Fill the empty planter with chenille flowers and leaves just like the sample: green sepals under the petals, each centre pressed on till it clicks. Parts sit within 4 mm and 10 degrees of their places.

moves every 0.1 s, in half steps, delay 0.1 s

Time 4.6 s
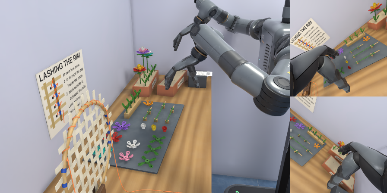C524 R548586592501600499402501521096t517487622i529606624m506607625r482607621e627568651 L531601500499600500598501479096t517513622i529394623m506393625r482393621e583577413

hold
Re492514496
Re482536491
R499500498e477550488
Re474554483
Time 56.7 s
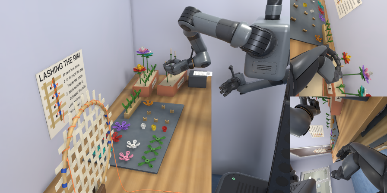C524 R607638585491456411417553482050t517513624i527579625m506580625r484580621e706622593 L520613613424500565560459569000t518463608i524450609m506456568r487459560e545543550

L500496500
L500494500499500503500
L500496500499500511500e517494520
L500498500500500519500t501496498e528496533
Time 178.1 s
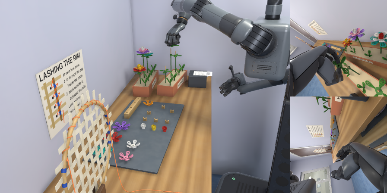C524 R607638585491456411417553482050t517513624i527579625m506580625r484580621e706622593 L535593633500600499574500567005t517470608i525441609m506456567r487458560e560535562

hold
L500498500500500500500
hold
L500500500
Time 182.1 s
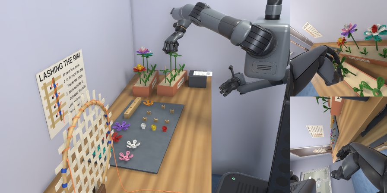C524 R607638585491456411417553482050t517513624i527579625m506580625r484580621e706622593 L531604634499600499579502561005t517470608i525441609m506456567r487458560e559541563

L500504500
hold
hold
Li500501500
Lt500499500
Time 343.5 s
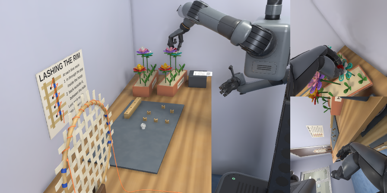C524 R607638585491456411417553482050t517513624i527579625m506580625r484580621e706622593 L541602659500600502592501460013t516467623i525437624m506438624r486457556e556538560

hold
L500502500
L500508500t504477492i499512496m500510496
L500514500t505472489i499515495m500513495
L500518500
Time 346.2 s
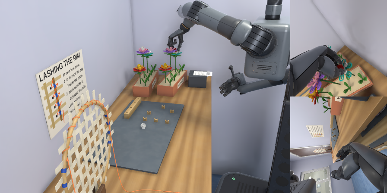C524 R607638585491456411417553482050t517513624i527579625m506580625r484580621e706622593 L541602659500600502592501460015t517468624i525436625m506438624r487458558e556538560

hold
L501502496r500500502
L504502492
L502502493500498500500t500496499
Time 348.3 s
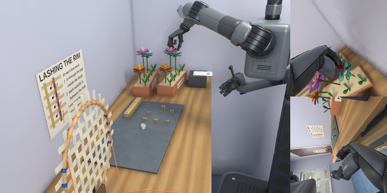C524 R607638585491456411417553482050t517513624i527579625m506580625r484580621e706622593 L540602659500600502592501461015t517469624i525436625m506438625r487459562e556539561

Lt500502500i500498500m500498500
Lt500502500i500497500m500497500
hold
Lt500502500m500497500
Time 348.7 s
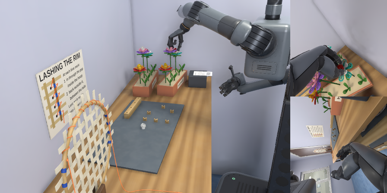C524 R607638585491456411417553482050t517513624i527579625m506580625r484580621e706622593 L540602659500600502592501462018t517470624i525434625m506436625r487459562e556539561

hold
Lt500503500
L498498501i500499500
L500492500
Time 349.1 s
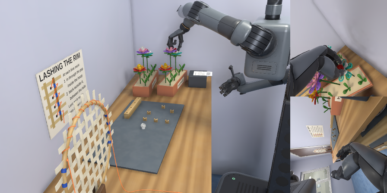C524 R607638585491456411417553482050t517513624i527579625m506580625r484580621e706622593 L540602659500600502592501462021t517471624i525433625m506434625r487459562e556539561

L500484500t500502500
L500476500i500501500r500500502
L499470498t500499500i500502500m500501500r500501503
L499474498r500501504
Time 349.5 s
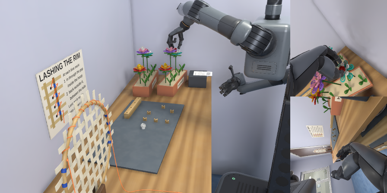C524 R607638585491456411417553482050t517513624i527579625m506580625r484580621e706622593 L540598659500600502592501462023t517473624i525433625m506434625r487459563e557537560

L500488500
hold
Lr500500501
hold
L500490500498498501500t500505500i500496500m500495500
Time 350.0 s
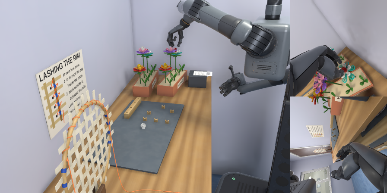C524 R607638585491456411417553482050t517513624i527579625m506580625r484580621e706622593 L540596659500600502592501462020t517472624i525434625m506435625r487460566e557536560

L497474499497494503500
L488462489496486508500
L472454471493474511500i500498500
L459458446492466513500
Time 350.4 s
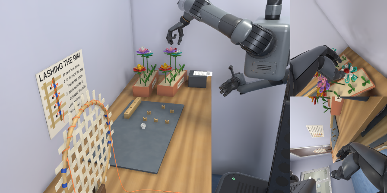C524 R607638585491456411417553482050t517513624i527579625m506580625r484580621e706622593 L538590658496600499595504469029t517476624i526431625m506430625r487460566e560533561

L448468418494464513500
L445482400495466512500
L444494392497468509500
L447504389496470508500
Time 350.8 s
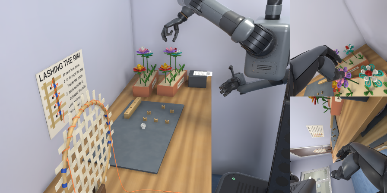C524 R607638585491456411417553482050t517513624i527579625m506580625r484580621e706622593 L527584639488599493599512494030t517476624i526430625m506430625r487460566e554525550

L452512390498472507500
L456518390498474507500
L457522388499476504500
L457524388499476504500
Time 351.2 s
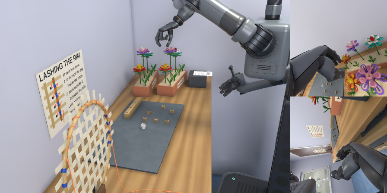C524 R607638585491456411417553482050t517513624i527579625m506580625r484580621e706622593 L517587615484598490597517515030t517476624i526430625m506430625r487460566e547521534

L459528387501476504500
L462532388501476504500e484494430
L462534390501476502500e486496431
L465536392503476501500
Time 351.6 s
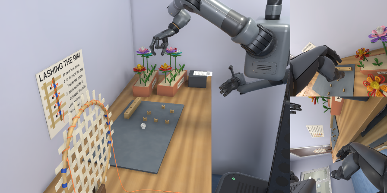C524 R606638585491456411417553482050t517513624i527579625m506580625r484580621e706622593 L508593590483598489593520532030t517476624i526430625m506430625r487460566e543519518

L466540389503476501500
L466542389503476501500
L467542391503476501500
L469544392503476501500
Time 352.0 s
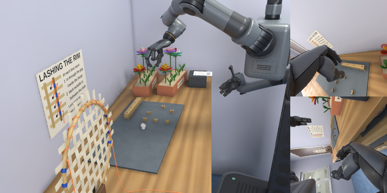C524 R607638585491456411417553482050t517513624i527579625m506580625r484580621e706622593 L502600569484598489586519547030t517476624i526430625m506430625r487460566e542521506

L472548395504476499500
L474552395506474498500e502522442
L474554395506472498500
L476556399506470498500
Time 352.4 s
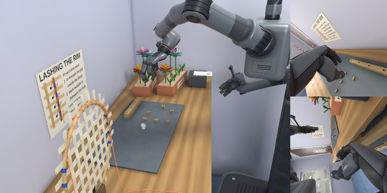C524 R607638585491456411417553482050t517513624i527579625m506580625r484580621e706622593 L495612542486599490574517565030t517476624i526430625m506430625r487460566e542527487

L478560398506468498500
L481566401507466496500e502542449
L484572404510462493500e500546456
L488570418510460491500
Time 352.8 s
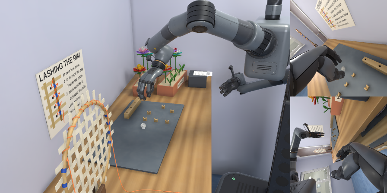C524 R607638585491456411417553482050t517513624i527579625m506580625r484580621e706622593 L491625523491599493559511580030t517476624i526430625m506430625r487460566e542533479

L494560441508464491500
L497544465506472494500
L500528485506480494500
L500514494503488495500
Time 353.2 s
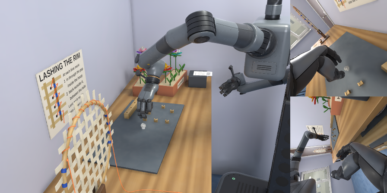C524 R606638585491456411417553482050t517513624i527579625m506580625r484580621e706622593 L489639509499600499534502594030t517476624i526430625m506430625r487460566e541541475

L501504497
L502500499500498500500
hold
hold
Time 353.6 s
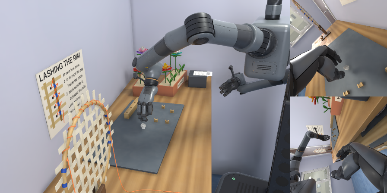C524 R607638585491456411417553482050t517513624i527579625m506580625r484580621e706622593 L490640509500600499530500595030t517476624i526430625m506430625r487460566e541541476

hold
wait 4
L493508498
L486518496502502499500
L488526495
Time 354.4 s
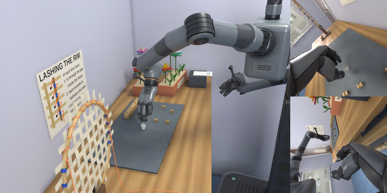C524 R607638585491456411417553482050t517513624i527579625m506580625r484580621e706622593 L489640509500600499530500595030t517476624i526430625m506430625r487460566e540542476

L491528497
L497528497501500502500
L500524500
L500518500
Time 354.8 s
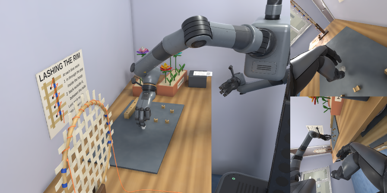C524 R606638585491456411417553482050t517513624i527579625m506580625r484580621e706622593 L487647508501600500531499595030t517476624i526430625m506430625r487460566e539544478

L500512500
hold
L500502500
hold
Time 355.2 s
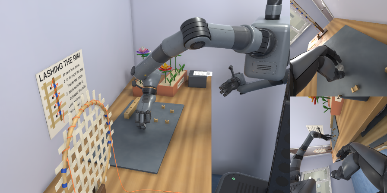C524 R607638585491456411417553482050t517513624i527579625m506580625r484580621e706622593 L487650508500600500531500595030t517476624i526430625m506430625r487460566e538546479

hold
Lt500496500i500504500m500503500
Lt500494500i499506500m500505500
Li499506500m500505500
Lt500495500i499506500m500505500
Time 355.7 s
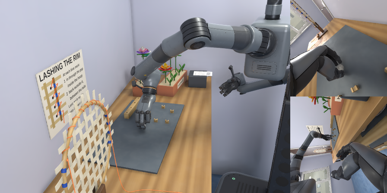C524 R607638585491456411417553482050t517513624i527579625m506580625r484580621e706622593 L487650508500600500531500595022t517472624i525434625m506433625r487460566e538546479

Lt500496500i499506500m500505500
Lt500501500i500502500m500505500
Lt500501500i500501499m500506500
Lm500506500
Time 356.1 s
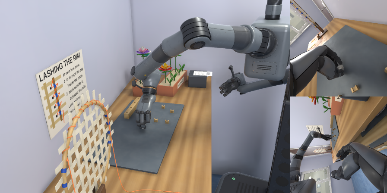C524 R607638585491456411417553482050t517513624i527579625m506580625r484580621e706622593 L487649508500600500531500595017t517472624i525438625m506439625r487460566e538546479

Lt500494499i500504499m500501499
Lt501488497i499507499m500502498r500500498
Lt501489497i500506499m500501498r500500497
Lt501489497m500503498
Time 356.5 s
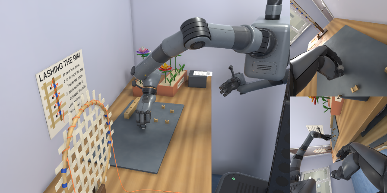C524 R607638585491456411417553482050t517513624i527579625m506580625r484580621e706622593 L487649508500600500531499595014t516470624i525439625m506440625r487460565e538546479

Lt501489497i499507498m500504498r500500497
Lt502488497m500505498r500500497
hold
L500498500r500500497
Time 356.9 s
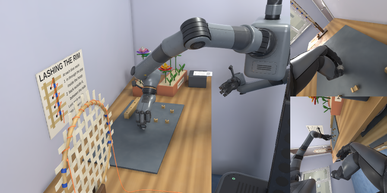C524 R607638585491456411417553482050t517513624i527579625m506580625r484580621e706622593 L487649508500600500531500595014t516470624i525439625m506440624r487460561e538546479

L500490500
L500478500
L500462500500502500500r500499498
L499452504497508499500
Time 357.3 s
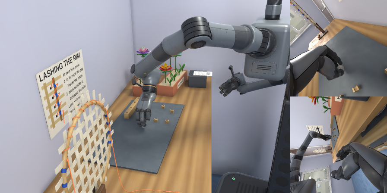C524 R606638585491456411417553482050t517513624i527579625m506580625r484580621e706622593 L487645508500600500532500595014t516470624i525439625m506440624r487459559e539544477

L499444523497520497500
L500438546496530495500i499508497r500499498
L508434571495532497500t502487496e502468518
L516432589495532497500t502488497r500499499e498466532
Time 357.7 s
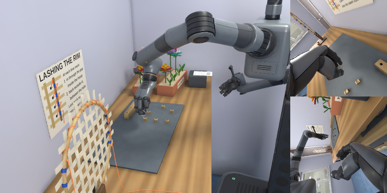C524 R607638585491456411417553482050t517513624i527579625m506580625r484580621e706622593 L487633515502600498547501589013t516470624i525439625m506440624r487458557e541540476

L522436600497528497500
L526440601499524496500
L528444600499522498500m500504499
L528448600499520498500
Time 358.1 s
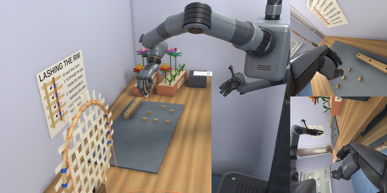C524 R607638585491456411417553482050t517513624i527579625m506580625r484580621e706622593 L492619536503600495564502577013t516470624i525439625m506440624r486457556e540534484

L531448601501520497500
L534450605501518497500e497476562
L534452605500518500500
L534454605500518500500
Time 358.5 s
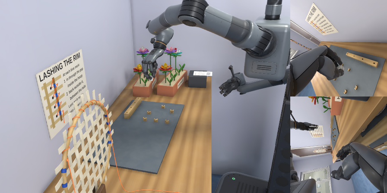C524 R607638585491456411417553482050t517513624i527579625m506580625r484580621e706622593 L499608559503600494574501567013t516470624i525439625m506440625r486457556e538529496

L536454604502518499500
L538456603502518499500m500504498
L538458603502518499500t503486496i499509497m500505497
L538460605502518499500t503488497i499508498m500504498
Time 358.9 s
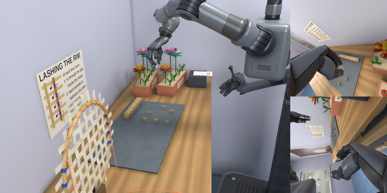C524 R607638585491456411417553482050t517513624i527579625m506580625r484580621e706622593 L508597585503600494584501554013t516470624i525439625m506440624r486457556e539525516

L540462605502518499500t503486496i499509497m500505498e522490575
L542464604502520499500t502484495e527490576
L542464604504520501500i499510497
L544468603504520501500
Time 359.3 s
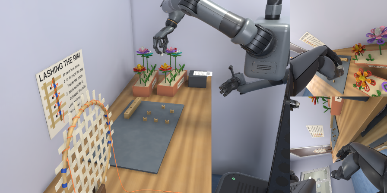C524 R607638585491456411417553482050t517513624i527579625m506580625r484580621e706622593 L517589608503600495591500542013t516469623i525439625m506440624r486457556e545524534

L546474605504524501500
L548480602505526503500
L543490589505526503500
L537500570505526503500
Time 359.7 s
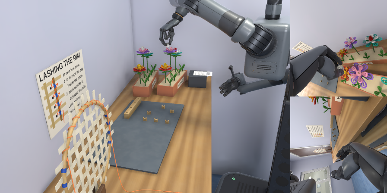C524 R607638585491456411417553482050t517513624i527579625m506580625r484580621e706622593 L526584628501600496596500526013t516469623i525439625m506440625r486457556e551526546

L526510542505522503500
L514512518505516503500
L506508504503510501500t503487497i499509497
L500504500t503489497i499508497m500503498
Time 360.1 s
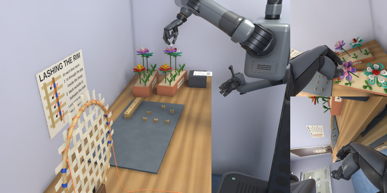C524 R607638585491456411417553482050t517513624i527579625m506580625r484580621e706622593 L531586637499600499599501511013t516469623i525439625m506440625r486457556e554527551

hold
L500500500m500503499
Lt502489497
hold
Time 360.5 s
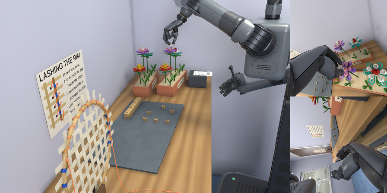C524 R607638585491456411417553482050t517513624i527579625m506580625r484580621e706622593 L531587637499600499599501511013t517470624i525439625m506440624r486457556e553527551

hold
hold
hold
L494508500503500497500
L490516501506500494500
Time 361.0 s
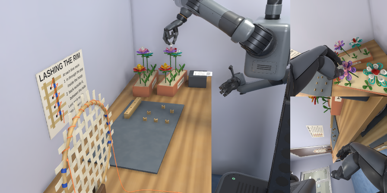C524 R607638585491456411417553482050t517513624i527579625m506580625r484580621e706622593 L530587637500600500599500511013t517470624i525439625m506440625r486457556e553527550

L492514501
hold
hold
hold
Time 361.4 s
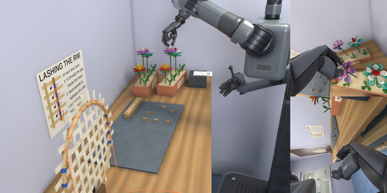C524 R606638585491456411417553482050t517513624i527579625m506580625r484580621e706622593 L529589637502600502599498511013t517470624i525439625m506440625r486457556e552529550

hold
hold
hold
L500502500
